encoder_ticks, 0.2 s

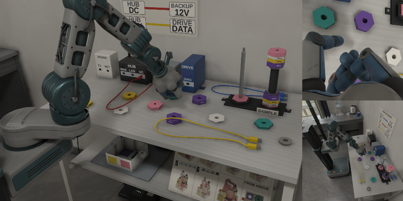R joints 68 -45 15 128 -5 2 107, 546 -306 875, 56 -14 -82, -56 -80 -24, 2, tips 0 -39 157, -23 0 92, 0 -17 121, 5 0 146. Torso joints 544. Base. Camera -444 -808 1442, 75 48 -47, 50 -86 -7
2825,1540,2224,3509,1987,2065,3267,2,0,-39,157,-23,0,92,0,-17,121,5,0,146,544,0,0,2048

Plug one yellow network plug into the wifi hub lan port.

2875,1557,2259,3463,1982,2086,3308,0,0,-38,157,-23,0,99,0,-24,106,6,0,145,545,0,0,2048
